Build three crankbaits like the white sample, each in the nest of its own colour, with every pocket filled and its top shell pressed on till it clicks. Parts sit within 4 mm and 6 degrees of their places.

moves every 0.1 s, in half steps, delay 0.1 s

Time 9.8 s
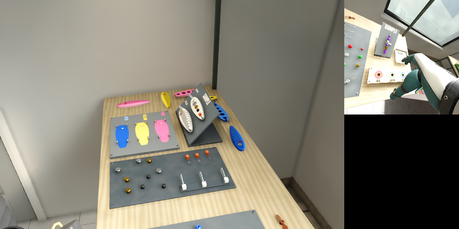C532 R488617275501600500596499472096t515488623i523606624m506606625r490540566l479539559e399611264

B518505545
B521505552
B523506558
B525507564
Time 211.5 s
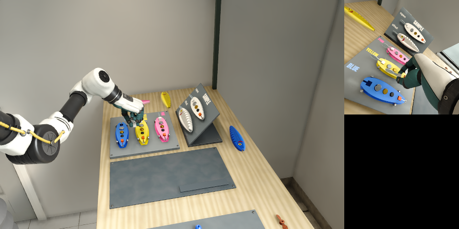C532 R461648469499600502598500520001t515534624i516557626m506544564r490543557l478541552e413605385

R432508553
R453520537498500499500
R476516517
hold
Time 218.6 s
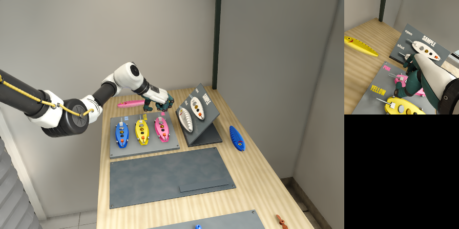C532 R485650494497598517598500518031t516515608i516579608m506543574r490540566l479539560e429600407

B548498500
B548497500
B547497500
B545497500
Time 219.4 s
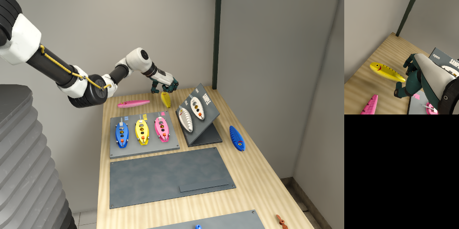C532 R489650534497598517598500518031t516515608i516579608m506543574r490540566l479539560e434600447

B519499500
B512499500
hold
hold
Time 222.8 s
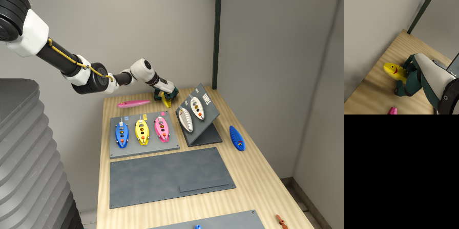C532 R490666543496598517598500521024t516519607i517573607m506543572r490540563l479539557e432597459

R498464496m500500497l501500498
R496444489m501500497r500500497l500500498
R490436474t499504499i500495499m501500497r500500497l500500498
R480450445t499502499i500497499m500500497l500500498
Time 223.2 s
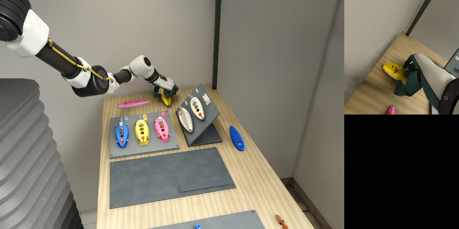C532 R489660542497598517598500520024t517520607i517573607m506543568r490540561l479540555e433599456

R472472416t499503499m500501498r500501499l500501498
R467490400500502500500t500504499i501495499m500501498
R466492396r500501499
R464496394t500505498i501494498m500501498r500501498l500501499
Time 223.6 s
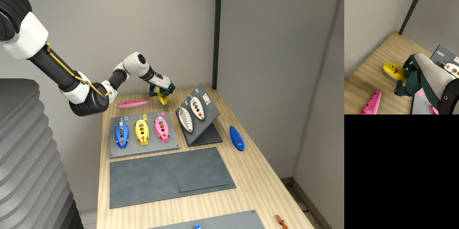C532 R485654528497598517598499520024t516520607i516573608m507544565r490541559l479541553e435608438

R464498394t500506498i501493498
R464498397500502500500r500501499l500501499
R464498397m500500499r499501499
R464498397499502502500
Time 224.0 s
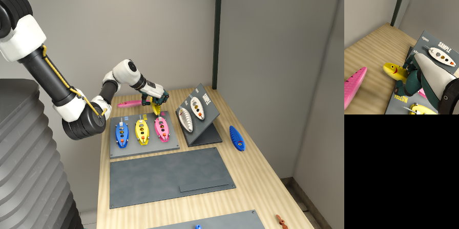C532 R478653505497598518598499519025t516520607i517573608m507545563r490542557l478542551e436612410

R466498399499502502500
R466498399
R466498404500502500500
R473496422
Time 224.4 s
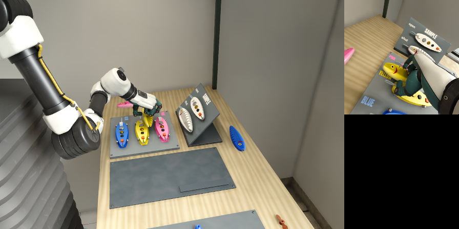C532 R472653487497598518598500518025t516520607i517573608m507545563r490542556l478542551e437609393

R479498443
R488498470
Rt500504499i500495499r500501499
Rt500502499i500497499m500500501r500501500
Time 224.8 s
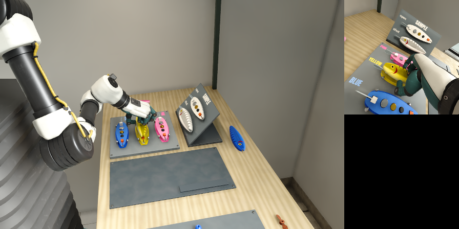C532 R468653474497598518599500517025t516520607i517573608m507545563r490542556l478542551e437605380

Rm500499502r500500502l501499501
Rm500499503l501499502
Rr500499502
hold
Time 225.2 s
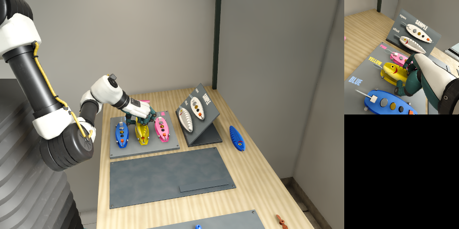C532 R468653474497598518598500517024t516520607i516573608m507544565r490542558l479541553e438605380

R498498503
R496498505
hold
hold
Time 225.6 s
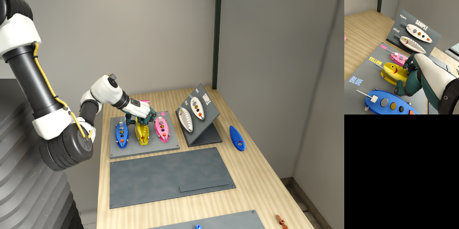C532 R468653474497598518599500517024t516520607i516573608m507544566r490542559l479541553e437605381

R499498502
hold
R499504502
R497516500498498499500
R497522500
R497520500
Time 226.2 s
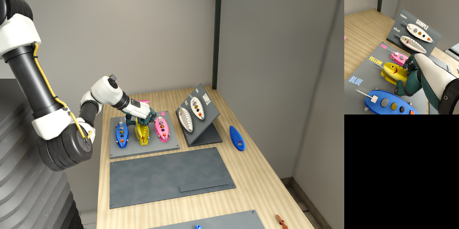C532 R468655474497598518598500518024t516520607i516573608m507544566r490542559l479541553e436606381

R496514502500498500500
R497512500
R499510502
hold
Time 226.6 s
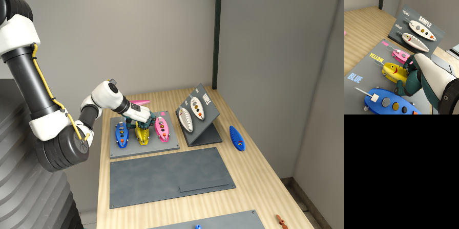C532 R468659474497598517598500519024t516520607i516573608m507544566r490542559l479541553e434607381

hold
Rt500503499i501496499m500500501
Ri501495499m499500500
Ri501496499m500500499
Rt500501500i500499500m500500499
R499498502t499499500i499501500
R497484500t498498500i499502500
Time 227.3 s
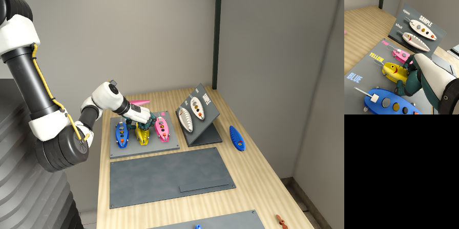C532 R468659474497598517598500519025t516520606i516574608m506544565r490542559l479541553e434607381

R500468503
R523454510500504500500t501499500m500500501r500500501l500500501
R547450517500508500500t501500500m500499505r500498503
R574448526501510498500t501500500m500500506r500499505l500499502
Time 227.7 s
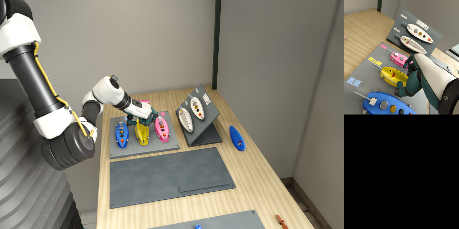C532 R471653475497598517599500517027t516518606i516576608m506544566r490542559l478541554e438605381

R590450531503512500500m500500506r500499505l501498503
R599448536503514500500m500500504r500500504l501498503
R599448536502516501500m500500503l501499503
R601448534502516501500
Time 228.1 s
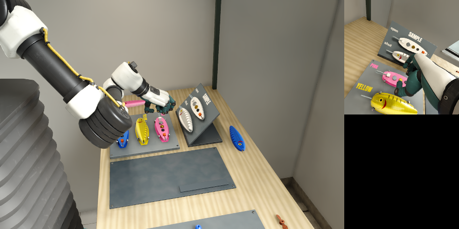C532 R489644481499598519600500509027t516518606i516576608m506543573r490540565l479539557e461593387

R599450533501514498500r500500501l500500502
R602452533501510498500
R603458531503506500500
R607466529506500499500
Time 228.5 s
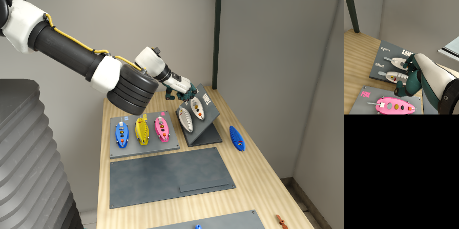C532 R510635488500598520600500500027t516518606i516576608m506544574r490540566l479539559e477576397

R610472529506496499500
R610476526504492498500
R610478526504490498500
R610480526506490499500
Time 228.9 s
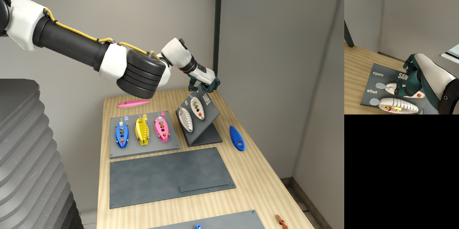C532 R532630494499597523600500503027t516518606i516576608m506544574r490540566l478539559e482570404

R609484523506490499500
R603498506506490499500
R591516483504490498500
R558540447504494498500
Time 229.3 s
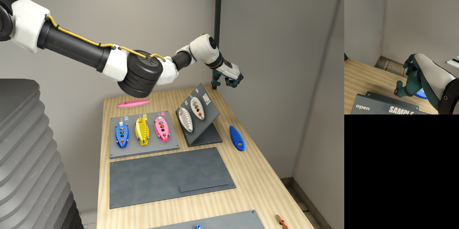C532 R554628497496596527600501510027t516518606i516576608m506544574r490540566l479539559e479575416

R521558419
R496568402502500497500
R490568400504502498500
R491568403
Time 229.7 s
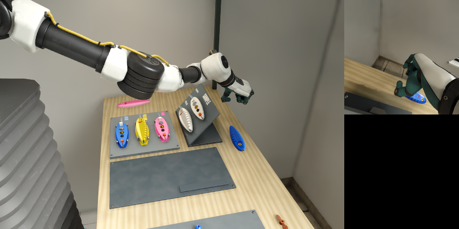C532 R559639482497596529599500512027t516518606i516576608m506544574r490540566l479539559e481573410

R491566408
R493554423
R493540441502502501500
R495518468
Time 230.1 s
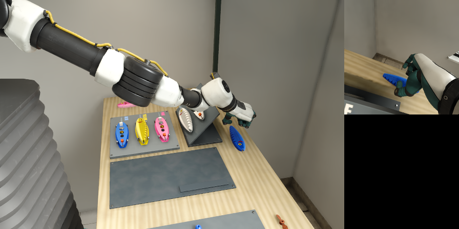C532 R559652466497595530599500511027t516518606i516576608m506544574r490540566l479539559e480572399

R494504488
hold
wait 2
R496496499
R496486499
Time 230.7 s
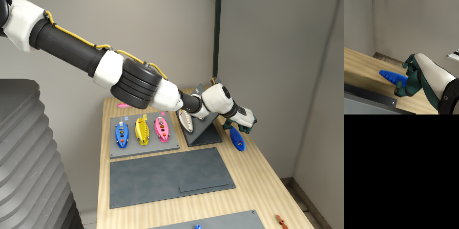C532 R559654463497595531599500510027t516518606i516576608m506544574r490540566l479539559e479573397

R496470499
R496456499
R496458499
R494468501
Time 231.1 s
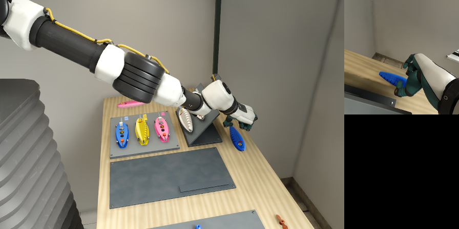C532 R559650463497595531599500510027t516518606i516576608m506544574r490540566l479539559e482567396

hold
hold
hold
hold
hold
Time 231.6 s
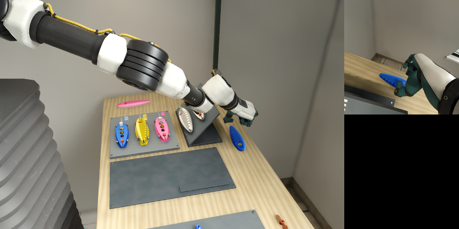C532 R559647463497595531599500510027t516518606i516576608m506544574r490540566l479539559e484561396

Rt500499501i500501502
Rt501495508i498507510
Rt502486516i498518516
Rt501477515i499523513
Rt499476508i501517506
Rt500484501i502511500
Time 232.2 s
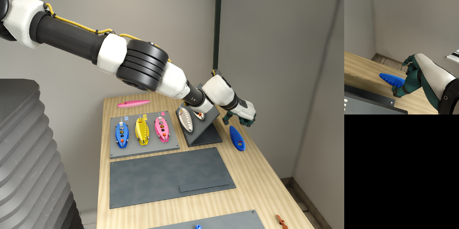C532 R559647463497595531599500510062t517495624i514601625m506544574r490540566l479539559e484561396

Rt498493499i501505499
hold
Rt498499500
hold
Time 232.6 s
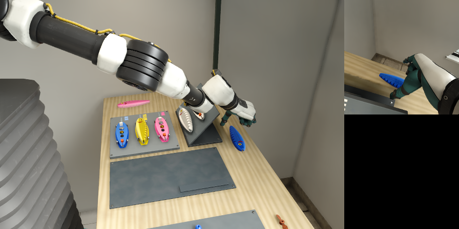C532 R559647463497595531599500510072t515488623i515606624m506544574r490540566l479539559e484561396

hold
R506474518498510499500t500517502i500488502
R517452537494522498500t500512502i500488502
R515432555490532500500t500513501i500488501
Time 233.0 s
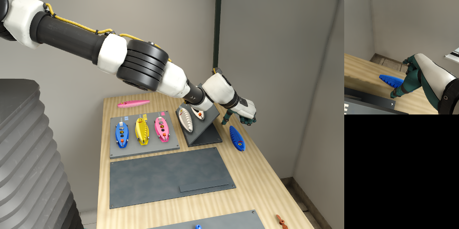C532 R560645465498595531600500506060t515496625i515598626m506544574r490540566l479539559e484561396

R504428557489536501500t500509499i500496498
R485426557488536503500t500508499
R468428553485536503500t500510500i500494499
R440432552482530503500t500511500i500488500
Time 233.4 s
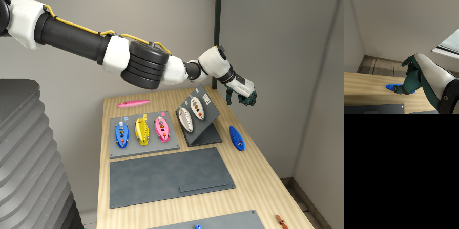C532 R560630477504598521598501479042t515509624i515589625m506544574r490540566l479539559e484566408

R419442550482520503500t500511500i500487500
R404466544483498502500t500509500i500488500
R396492534486480502500t500508500i500488500
R393508525489466501500t500508500i500493500
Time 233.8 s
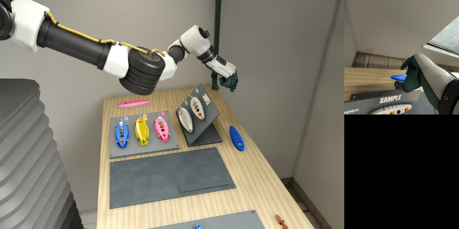C532 R545622485504599511597499475024t515520625i515574625m506544574r490540566l479539559e481572413

R393514522489462501500t501511497i501487497m500500499r500500499l500501499
R393516522490460503500t500503500i499497500m500500501r500501500l501500500
R394518523490462503500t501513496i501486496m500500499r500500499l501500500
R394524520492464501500t503528489i505473488m500500497r500500497l500500498
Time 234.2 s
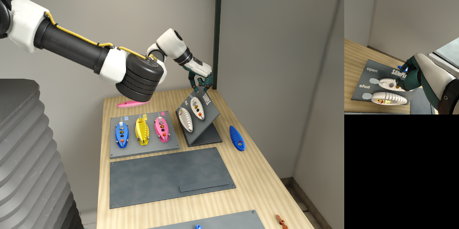C532 R524625489501600505600499500010t515529624i515564625m506544574r490541566l479539559e480574408

R392536516493470502500t500497501i500504501m499500500r500499500l500500501
R397550504496478502500t499487504m500500502r500500501l500500501
R403562494497488500500m500500502
R409572486
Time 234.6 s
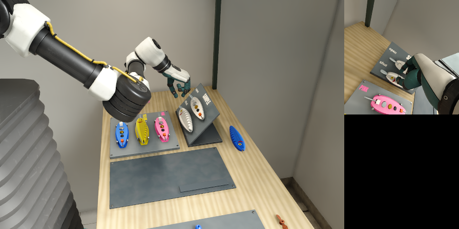C532 R504634491500600501598500519008t515531624i516563625m506544574r490540566l479539559e471587405

R416572484
R430562485
R446546488
R469524493
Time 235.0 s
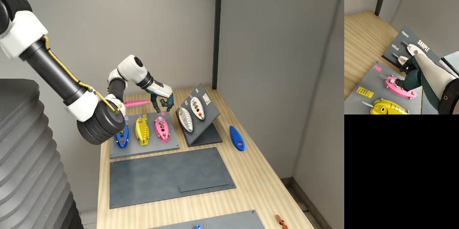C532 R487648488501600500598499519013t515527624i516566625m506544574r490540566l479539559e450605402

hold
hold
R499498502
hold
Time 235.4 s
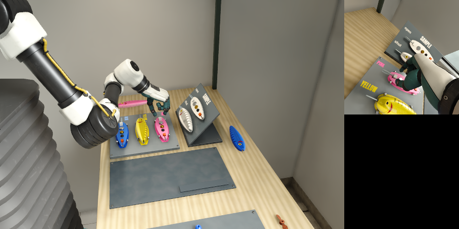C532 R486649487500600500598500519013t515527624i516566625m506544574r490540566l479539559e449606402

R498504503
R495516506
R495524506
R496524505
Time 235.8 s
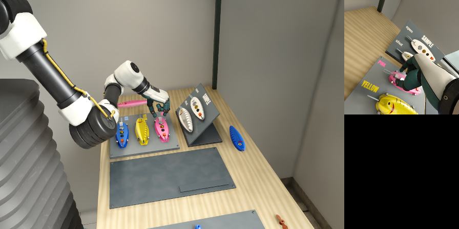C532 R485652488500600500598500519013t515527624i516566625m506544574r490540566l479539559e447606403

R499516502
hold
hold
hold
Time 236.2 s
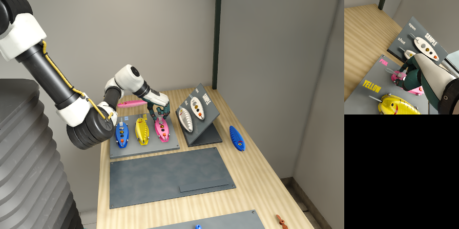C532 R485655488500600500598500519013t515527624i516566625m506544574r490540566l479539559e445608403

hold
Rt500506500i500496500
hold
Rt500501500i500496500
Ri500495500
hold
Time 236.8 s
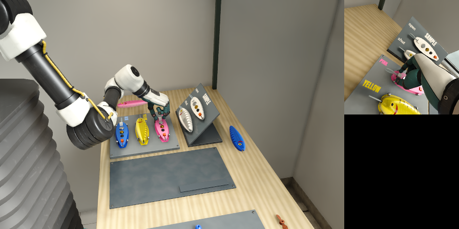C532 R485655488500600500598500519007t515531625i516562625m506544574r490540566l479539559e445608403

Ri500495500
Ri501494500
Ri501494500
Ri501494500
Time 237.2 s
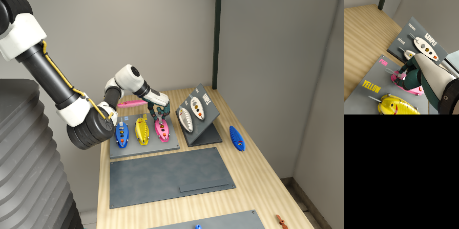C532 R486655488501600500598499519007t515528625i516557626m506544574r490540566l479539559e445608403

Rt500503499i500497499
Rt500508498i501493497m500500498r500500498l500500499
Rt500508498i501492496m500500497r500500497l501500497
Rm500500497
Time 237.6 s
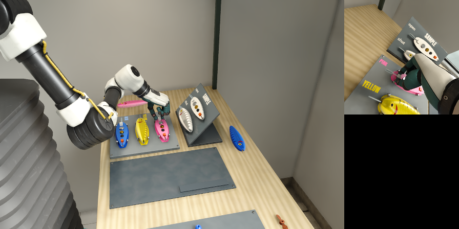C532 R486655488501600500598499519003t515530624i516554626m506544573r490540565l479539559e445608403

Rm500500497r500500497l501501497
Rt501506499m500500497r500500497
R498498503m500500497l500500498
R496496505m500500497r500500497l500500498
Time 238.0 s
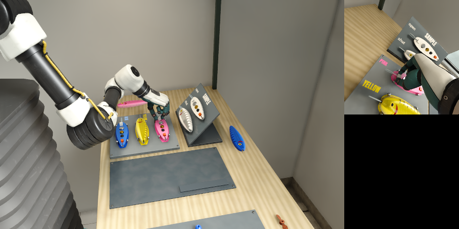C532 R486655488500600500598500519003t515531624i516555625m506544570r490540562l479540556e445608403

hold
Ri501493498m500500497r500501498l500501498
hold
hold
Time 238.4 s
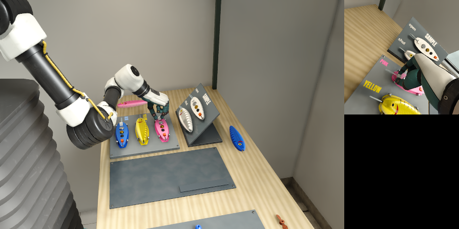C532 R485655489500600500598500519003t515531624i516555625m506544567r490540559l479540553e445608404

R502498501m500501499r499501499l500501499
R503500502
hold
hold
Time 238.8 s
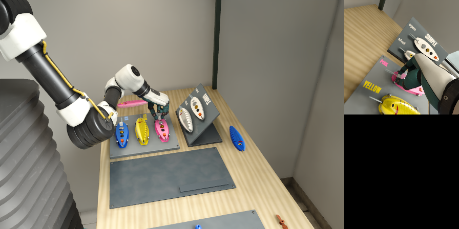C532 R486655489500600500598500519004t515531624i516554625m506545565r490541558l478541552e445608404

hold
R502498501498500512500
R503498500495500522500
R503498500495500519500
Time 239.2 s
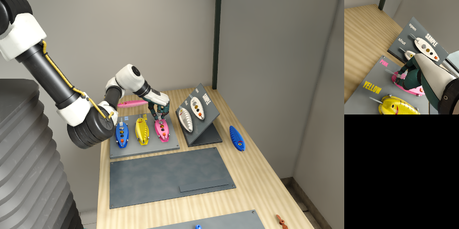C532 R486655489496600499598504519004t515531624i516554625m506545565r490542558l478541552e449606405

R500498500498500509500
hold
hold
Rt501505499i501496499r500501500
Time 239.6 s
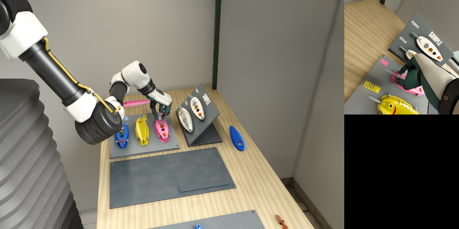C532 R486655489490599498598511519004t515531624i516554625m506545565r490542558l478541552e451605405

Rt500502500i500499500r500501500
Rt500499500i500501500r500499500
Rt500497500i499503500r500499500
Rt500495500i499505500
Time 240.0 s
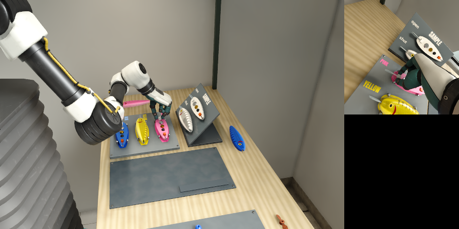C532 R486655489490599498598511519006t515529625i516555626m506545565r490541558l478541552e451605405

Rt500493500i498513500m500500502r500500503l500500502
Rt500496500i498515500m500499506r500500504l500500503
Rt500502499i499514499m500499505r500499503l501498505
Rt500504500i499511500m500501504r500500502l501498504
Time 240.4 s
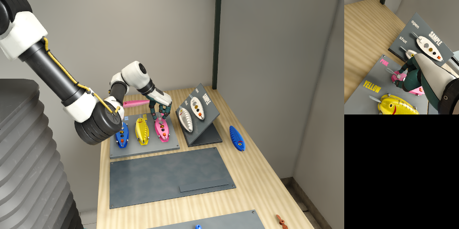C532 R486655489490599498598511519015t515523625i515562625m507545567r490541560l478541554e451605405

Ri499510501m500500502r500500502l500499502
Ri499502501m500500502r500500502l500500502
Ri500495501r500500502
Rm500500502r500500502
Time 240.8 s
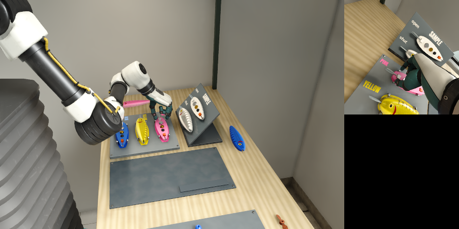C532 R486655489489599498598511519016t515527625i514573625m507544572r490541563l478540558e451605405

Ri501495500r500500502l501500501
R497494500
R497484500i500497500m500499501r500500501
R499472502i500498500
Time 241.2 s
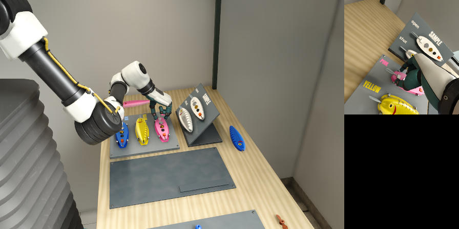C532 R486654489490599498598511519014t515527625i515567625m507544573r490541565l479540559e451604405

R499468502i500499500
R497472500
hold
R497492500
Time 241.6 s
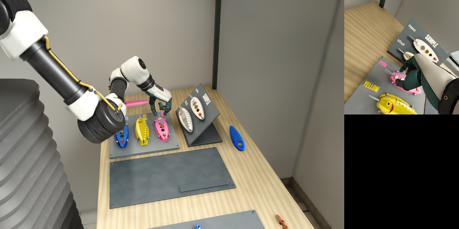C532 R486649489490599498598510519012t515527625i515566626m507543574r490541565l479540559e454603404

hold
hold
R492496501501484498500
R483498499501466498500
R475498496501450498500
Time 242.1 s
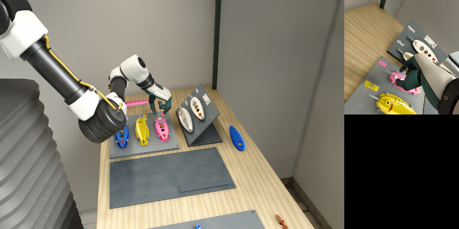C532 R486649489490599498597510522012t515527625i515566626m507543574r490541565l479540559e454602404

R471498495501440498500
R470498496503436500500
R470498496503436500500
R470498496503438500500
